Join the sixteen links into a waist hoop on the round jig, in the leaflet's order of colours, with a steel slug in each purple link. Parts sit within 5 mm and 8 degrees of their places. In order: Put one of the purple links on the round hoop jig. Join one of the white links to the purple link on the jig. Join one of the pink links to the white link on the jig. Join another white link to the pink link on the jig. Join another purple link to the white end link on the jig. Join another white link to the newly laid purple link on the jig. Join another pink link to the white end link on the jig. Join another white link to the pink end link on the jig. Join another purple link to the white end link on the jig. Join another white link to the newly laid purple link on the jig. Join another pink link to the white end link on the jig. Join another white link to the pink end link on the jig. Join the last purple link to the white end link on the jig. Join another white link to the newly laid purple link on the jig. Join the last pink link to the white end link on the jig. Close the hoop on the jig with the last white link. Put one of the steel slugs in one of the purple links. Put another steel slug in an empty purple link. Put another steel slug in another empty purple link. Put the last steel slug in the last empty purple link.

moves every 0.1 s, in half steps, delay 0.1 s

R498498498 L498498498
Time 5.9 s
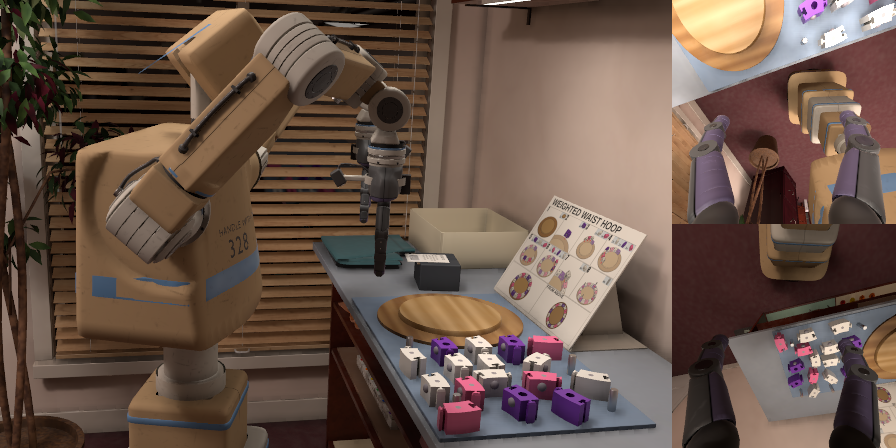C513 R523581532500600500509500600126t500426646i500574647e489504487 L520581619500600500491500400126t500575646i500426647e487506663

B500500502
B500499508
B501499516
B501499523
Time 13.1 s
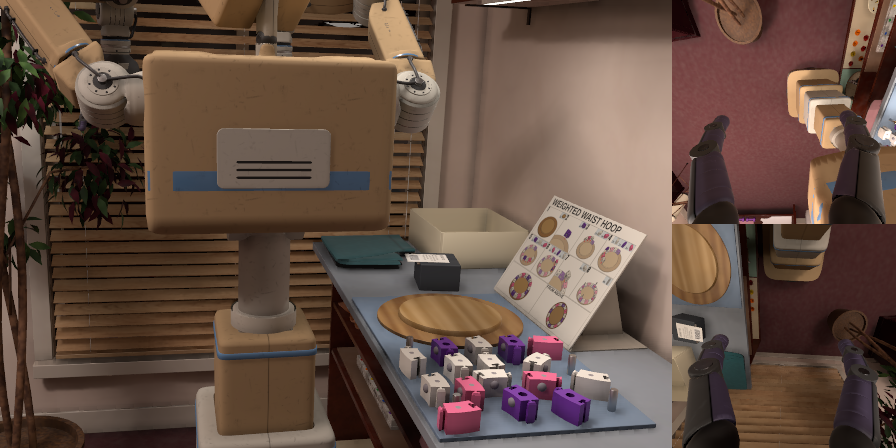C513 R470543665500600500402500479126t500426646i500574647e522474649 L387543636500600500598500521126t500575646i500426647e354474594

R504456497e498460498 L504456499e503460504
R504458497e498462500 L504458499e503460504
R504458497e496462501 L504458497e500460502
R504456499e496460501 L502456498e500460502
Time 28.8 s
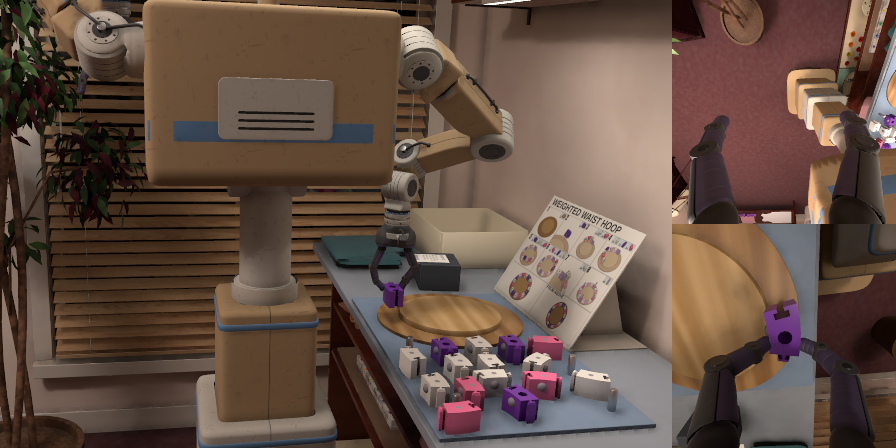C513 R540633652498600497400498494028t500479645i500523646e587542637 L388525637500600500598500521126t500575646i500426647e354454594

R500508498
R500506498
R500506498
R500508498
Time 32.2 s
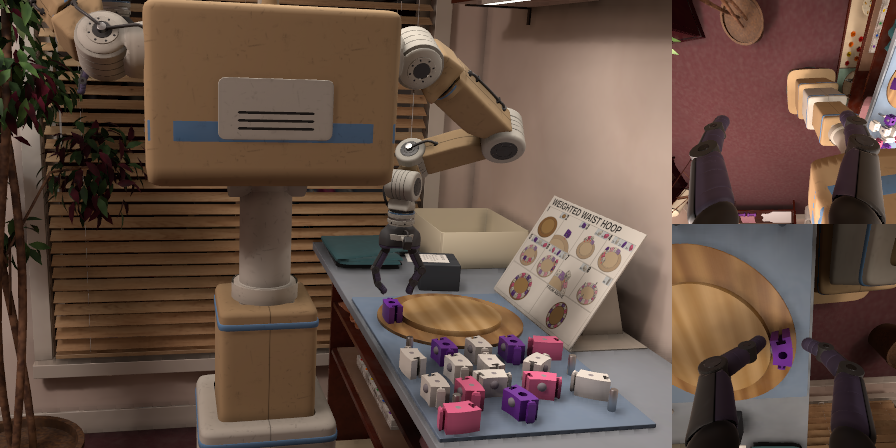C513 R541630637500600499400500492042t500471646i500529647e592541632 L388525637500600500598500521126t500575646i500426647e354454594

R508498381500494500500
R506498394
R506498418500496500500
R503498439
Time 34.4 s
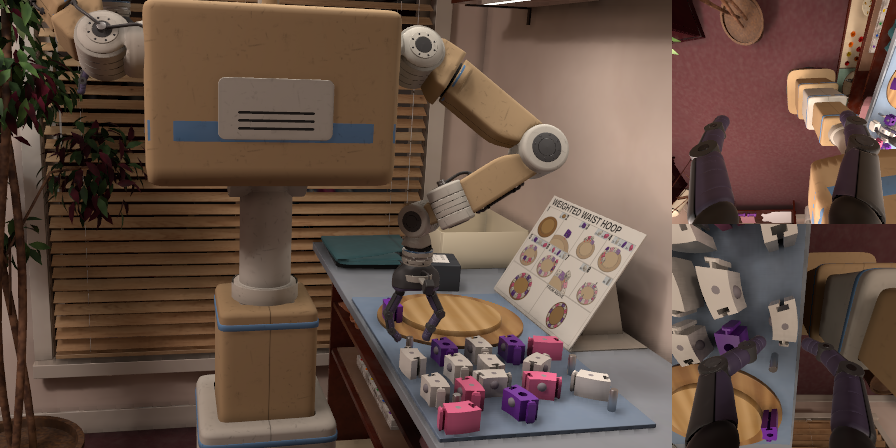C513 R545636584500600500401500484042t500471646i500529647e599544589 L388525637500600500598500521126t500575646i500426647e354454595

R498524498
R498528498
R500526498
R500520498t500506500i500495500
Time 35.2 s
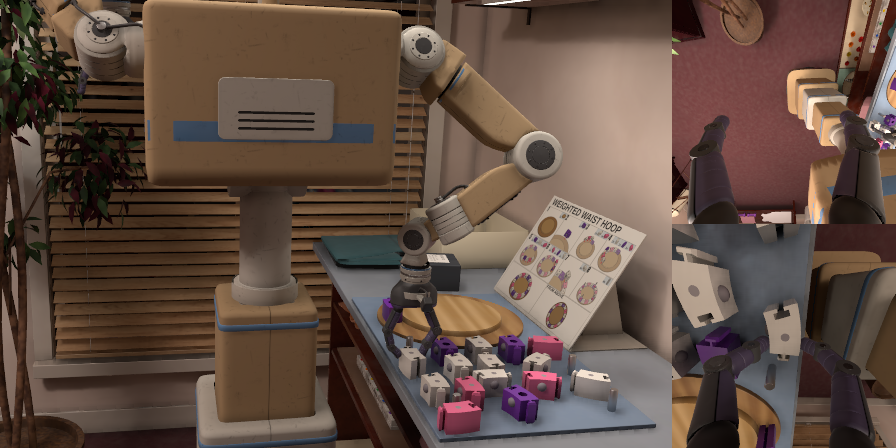C513 R545645584500600500401500483033t500476647i500525647e597547590 L388525637500600500598500521126t500575646i500426647e354454595

Rt500523490i500469486
Rt500534483i500456474
R500492498t500531484i500457475
R500478498t500531485i500456475
R500460498t500531485
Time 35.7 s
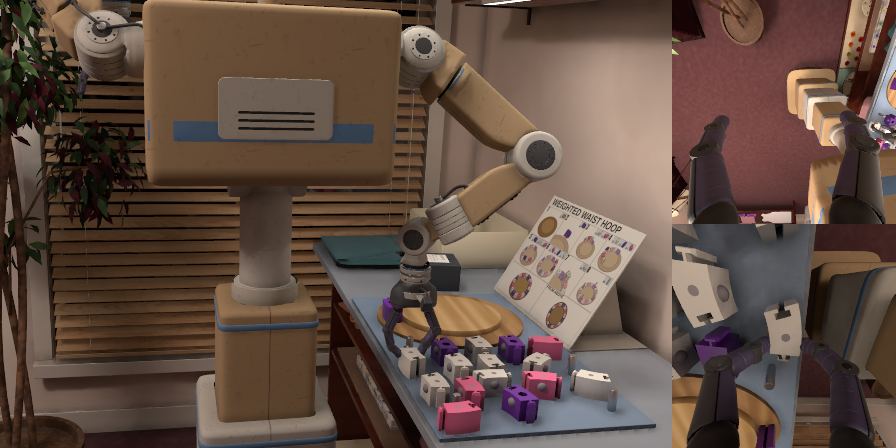C513 R544644584500600500401500483029t500478645i500523646e597547590 L388525637500600500598500521126t500575646i500426647e354454595

R500436500i500455474
R501426508502498500500
R501444532502494500500
R500468553502492498500
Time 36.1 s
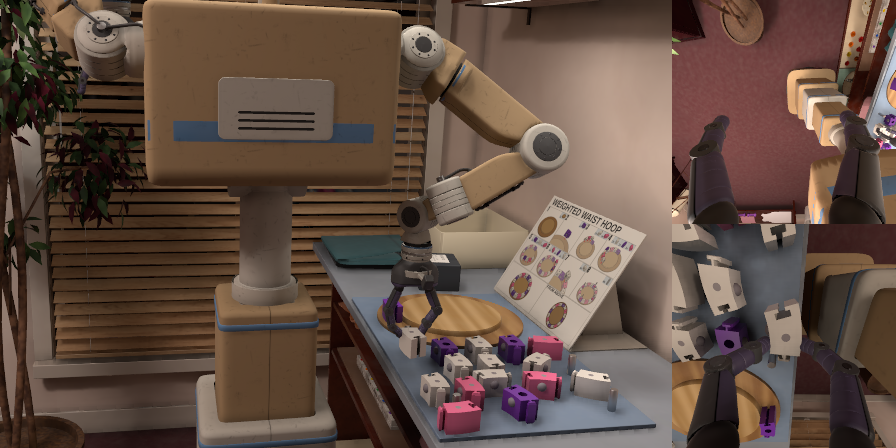C513 R544634585499600500401499483028t500478645i500523646e599543589 L388525637500600500598500521126t500575646i500426647e354454595

R496486555502492500500e515484569
R497494545500492500500e515476587
R498496537500494500500e511476585
R499496531498494500500e502482577
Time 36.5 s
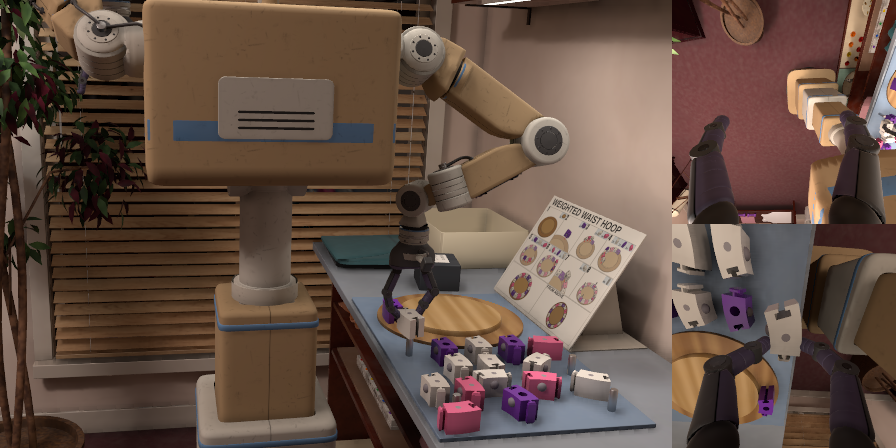C513 R544628596500600501403500477028t500478645i500523646e602540601 L388525637500600500598500521126t500575646i500426647e354454595

R500496526498494500500e492494566
R506496527e485502559
R505500546498492500500e476508566
R505502574498486498500e470510569
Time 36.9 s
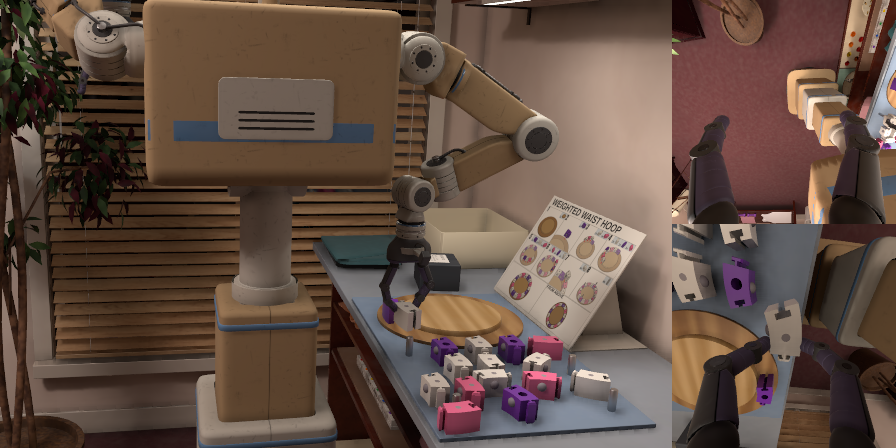C513 R543628605500600501404500473028t500478645i500523646e601538616 L388525637500600500598500521126t500575646i500426647e354454595

R507502598497484496500
R505500611497484496500
R502502607498484498500
R501510585498488498500
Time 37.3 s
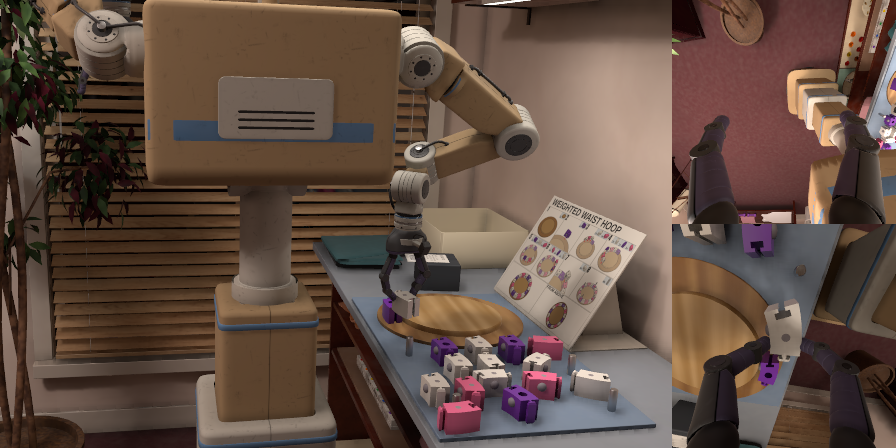C513 R543628625500600501407500462028t500478645i500523646e595539629 L388525637500600500598500521126t500575646i500426647e354454595

R499514557500492500500
R498510527
R499504508502498500500
R500500498
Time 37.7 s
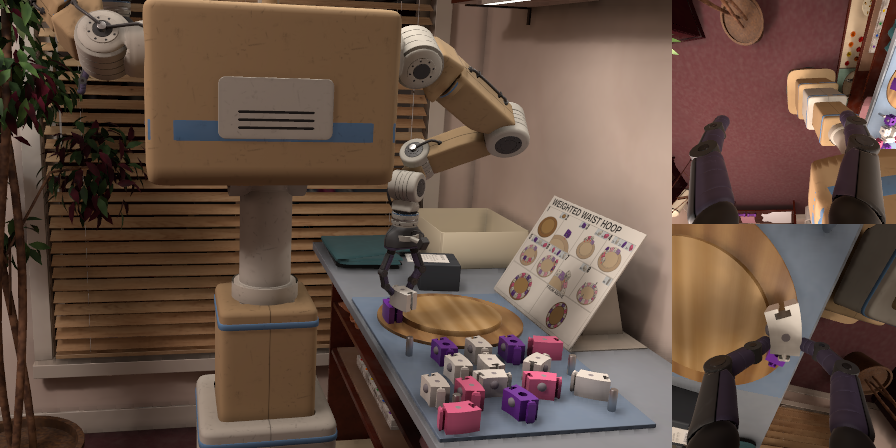C513 R543631639500600500410500456028t500478645i500523646e593538633 L388525637500600500598500521126t500575646i500426647e354454594

hold
hold
hold
hold
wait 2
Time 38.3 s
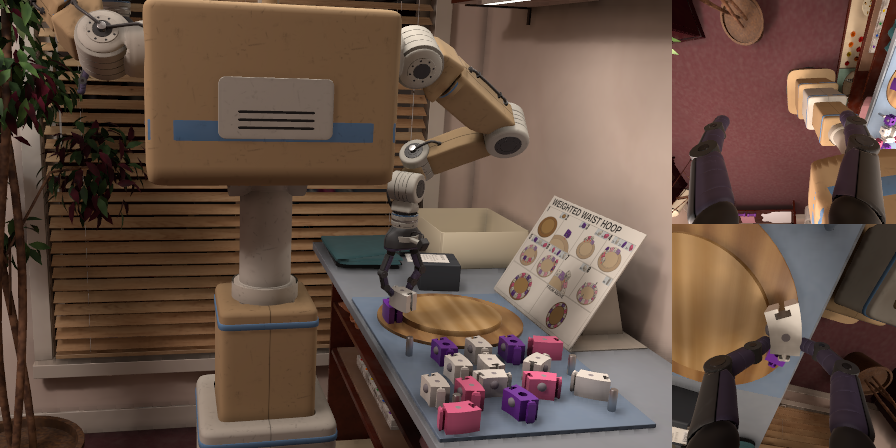C513 R543631639500600501410500456028t500478645i500523646e593539633 L388525637500600500598500521126t500575646i500426647e354454594

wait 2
R502500500498500500500
R502502500
R502504500496498501500
R502506498496498501500
R502506500
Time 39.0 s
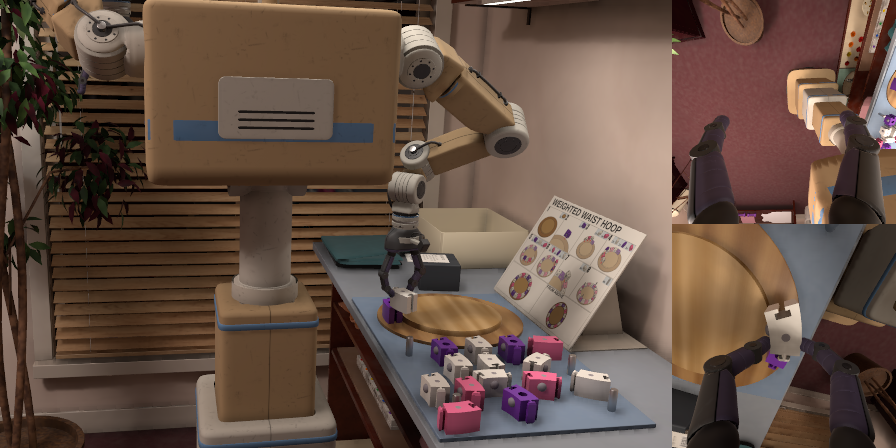C513 R544632639500600499411499455028t500478645i500523646e593539633 L388525637500600500598500521126t500575646i500426647e354454594

R500506498498500500500
R500508498
R500508498
R500508498
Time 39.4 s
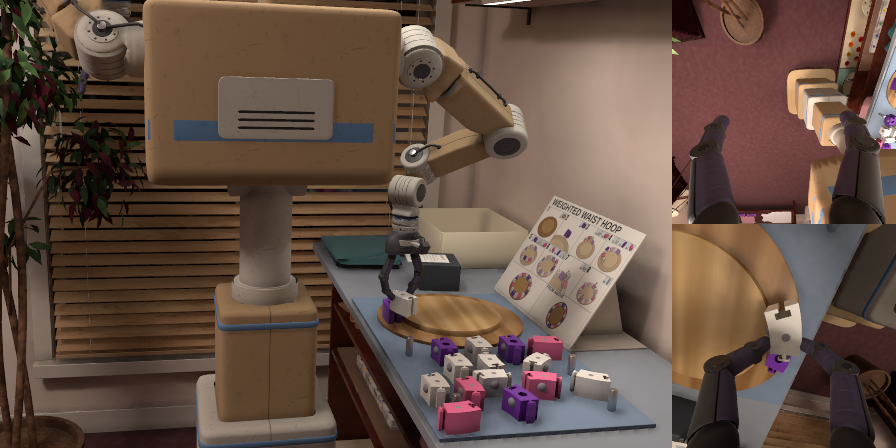C513 R544634639499600497411498455028t500478645i500523646e592539633 L388525637500600500598500521126t500575646i500426647e354454594

R500508498502498500500
R500508498
R500506498
R500508498
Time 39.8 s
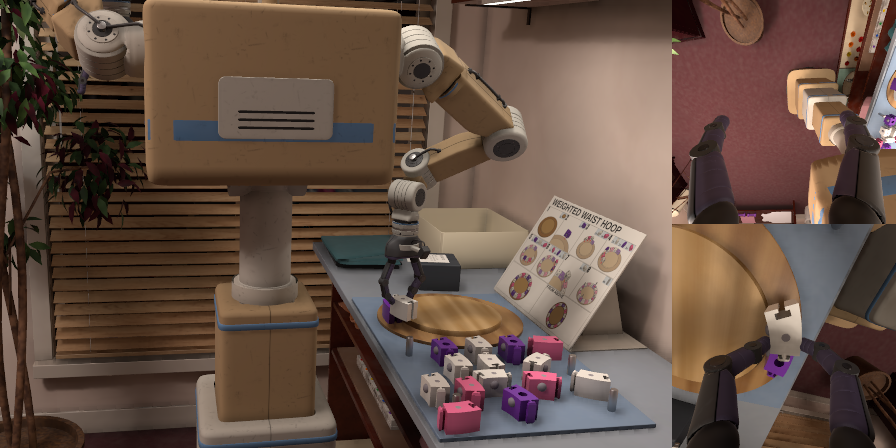C513 R544636639500600497411499454028t500478645i500523646e592540632 L388525637500600500598500521126t500575646i500426647e354454594

R500508498
R500508498
R500508498500498500500
R500508498
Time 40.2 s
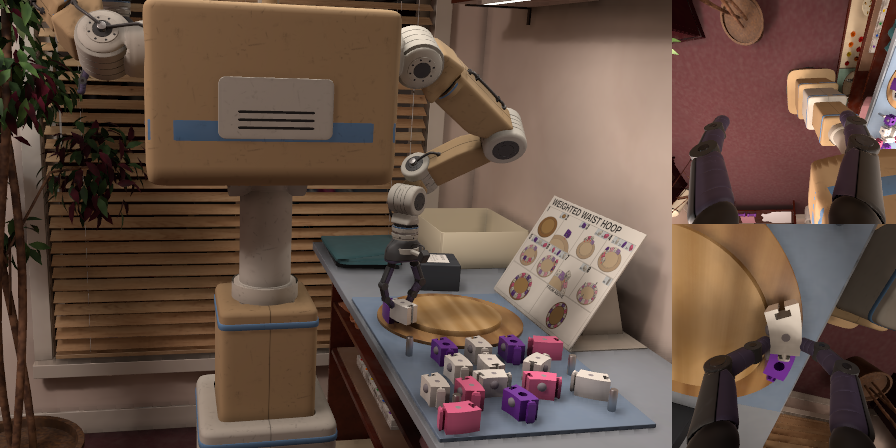C513 R544639639500600498411499454028t500478645i500523646e592541632 L388525637500600500598500521126t500575646i500426647e354454594

R500506498
R500506498
R500508498
R500508498
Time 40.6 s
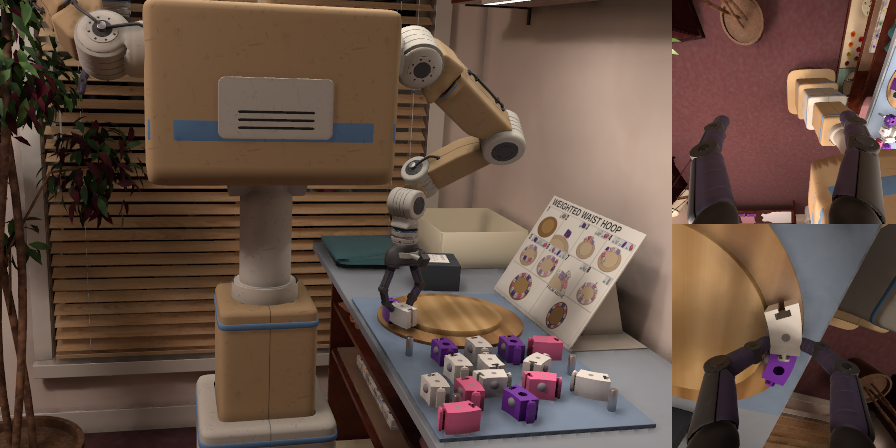C513 R544641639500600497412499453028t500478645i500523646e591542632 L388525637500600500598500521126t500575646i500426647e354454594

R500508498
R500504498
hold
hold
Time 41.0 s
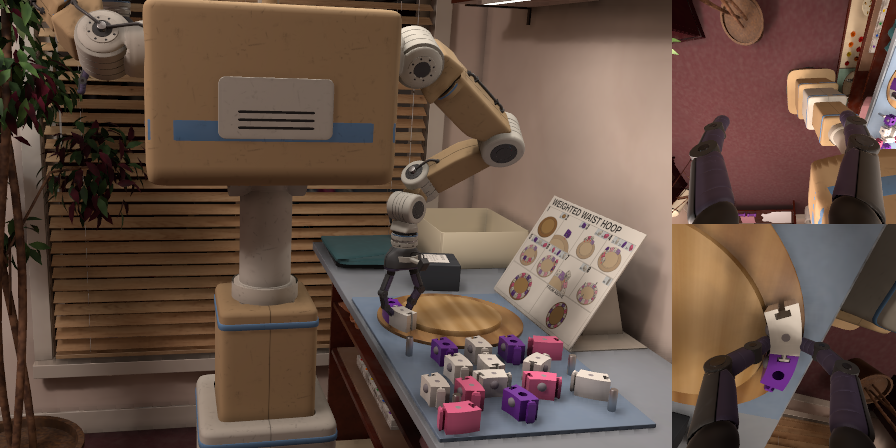C513 R544643639500600497412498453028t500478645i500523646e590543631 L388525637500600500598500521126t500575646i500426647e354454594

R500498498t500522491i500466484
Rt500507498i500489497
Rt500499500i500501500
Rt500497500i500503500
Rt500496500i500504500
hold
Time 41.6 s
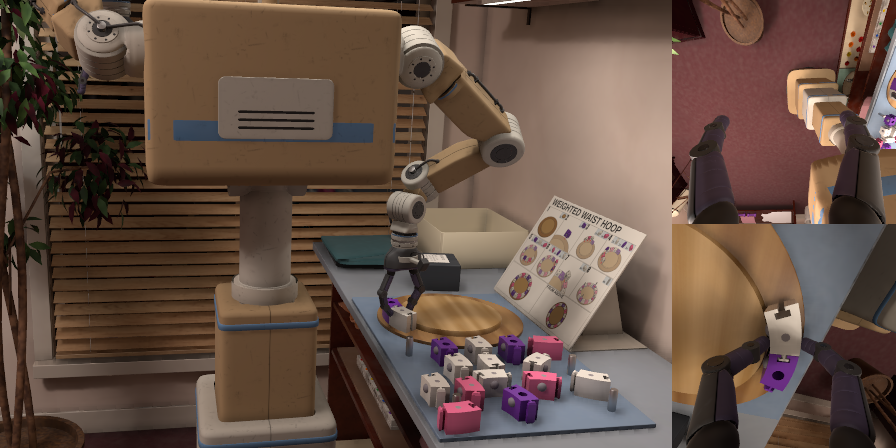C513 R544643639500600497412499453035t500475645i500526646e590543631 L388525637500600500598500521126t500575646i500426647e354454594

hold
Rt500498500
R500496498i500501500
R502482498t500498500
R504466497
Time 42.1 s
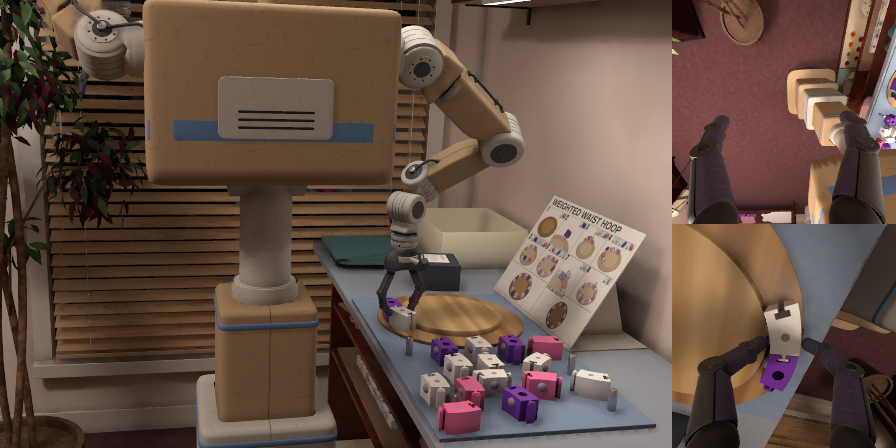C513 R544642639500600497412499453040t500472646i500528646e590543631 L388525637500600500598500521126t500575646i500426647e354454594

R507448495500498500500
R521440489500492500500
R549452476500480500500
R575472462500470500500
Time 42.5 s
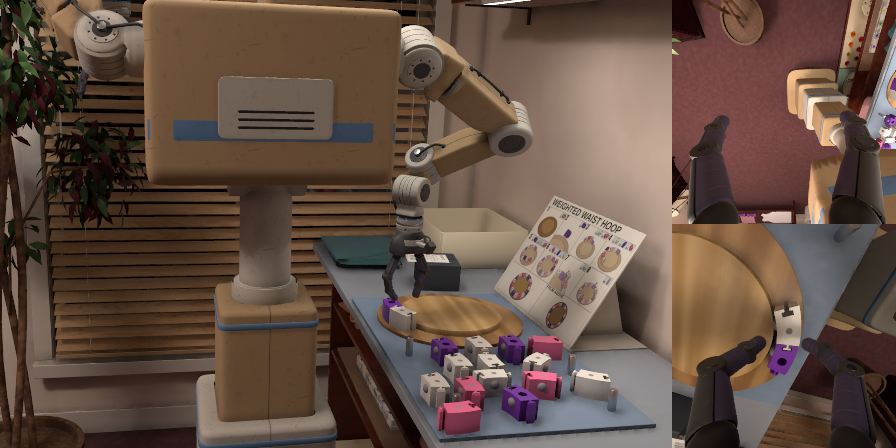C513 R548632637500600498414499449042t500471646i500529646e594538631 L388525637500600500598500521126t500575646i500426647e354454594

R594488453500464500500
R604496450502460500500
R608498449502458502500
R607498447502456502500
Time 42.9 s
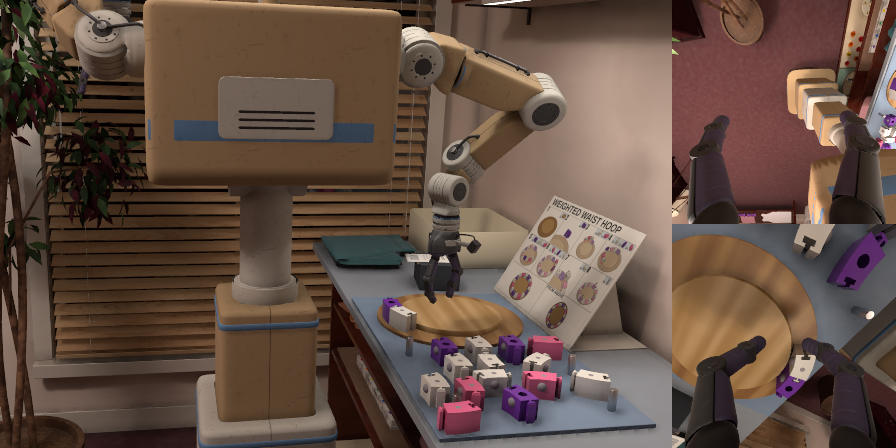C513 R565630629501600498428499430042t500471646i500529646e606522621 L388525636500600500598500521126t500575646i500426647e354454594

R608496449502458500500
R608496449502458500500
R607498447502458502500
R604498450502458502500
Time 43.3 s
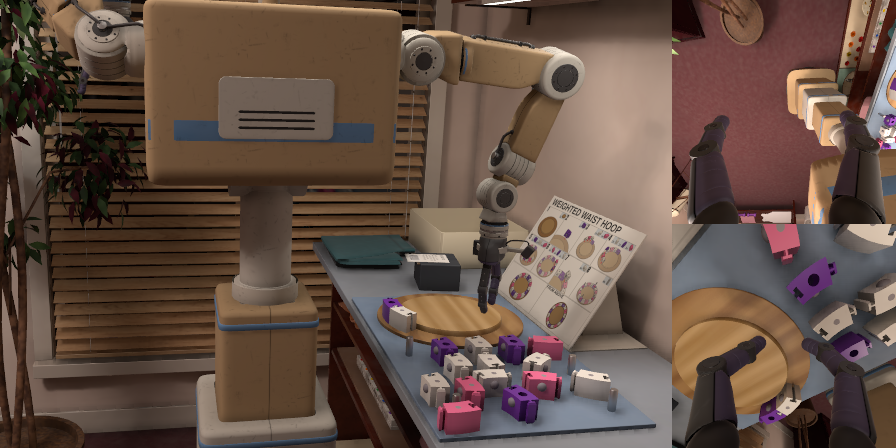C513 R592630617501600499457499410042t500471646i500529646e610508615 L388525637500600500598500521126t500575646i500426647e354454595

R598500453502460500500
R586506456502466500500
R558520469502476500500
R531530481500486500500
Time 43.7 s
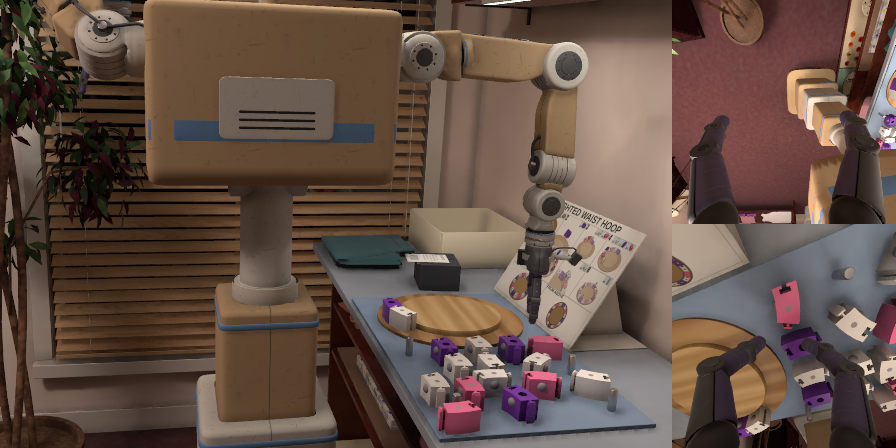C513 R612632607500600500483500401042t500471646i500529646e611505613 L388525637500600500598500521126t500575646i500426647e354454595

R511522492
R503508495
R497500496502500498500
hold
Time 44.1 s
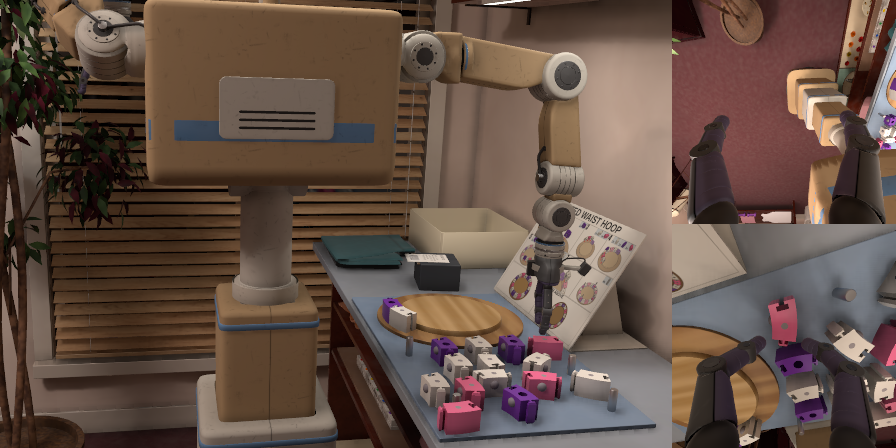C513 R615636606500600499487499401042t500471646i500529646e611510613 L388525637500600500598500521126t500575646i500426647e354454595

R498498498
hold
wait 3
R498496500
hold
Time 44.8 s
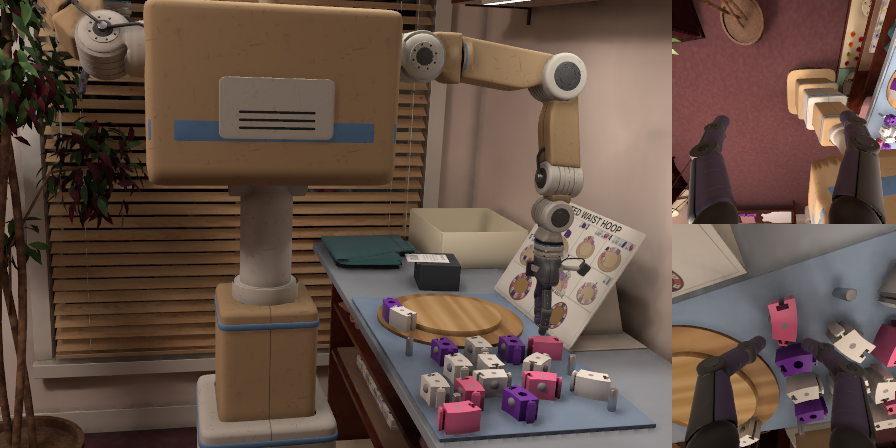C513 R615636606500600500487500401042t500471646i500529646e611510613 L388525637500600500598500521126t500575646i500426647e354454595

hold
hold
R499504496500500502500
R499512496
R499520496
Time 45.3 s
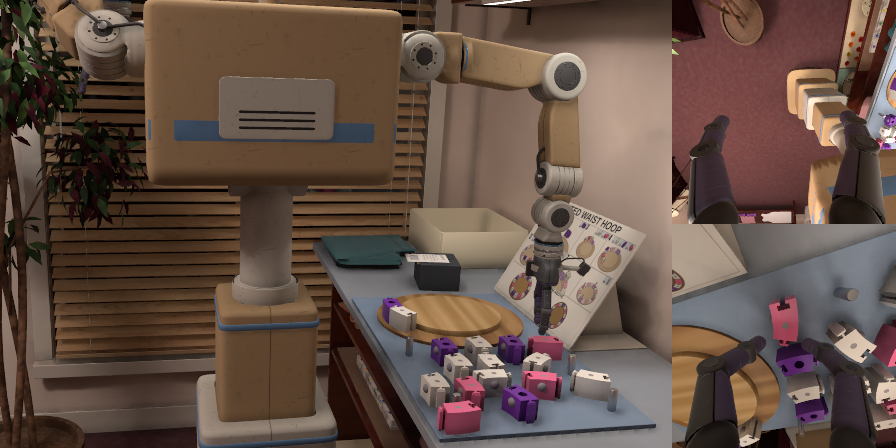C513 R615636606500600500487500401042t500471646i500529646e611510613 L388525637500600500598500521126t500575646i500426647e354454595

R500526498
R500526498
R498522498t500505500i500495500
R498514498t500510500
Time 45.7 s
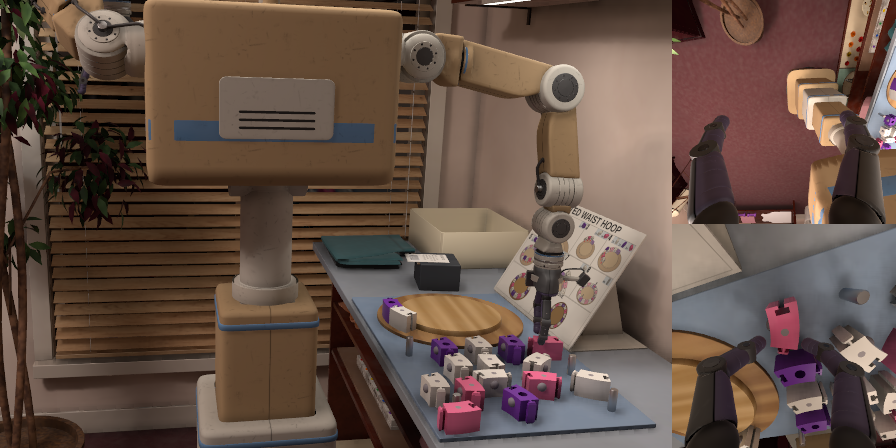C513 R615642606499600500487500401042t500471646i500529646e610516612 L388525637500600500598500521126t500575646i500426647e354454595

Rt500506500i500495500
R500500498t500499500i500495500
R499498496t500511496i500481494
Rt500525489i500464483
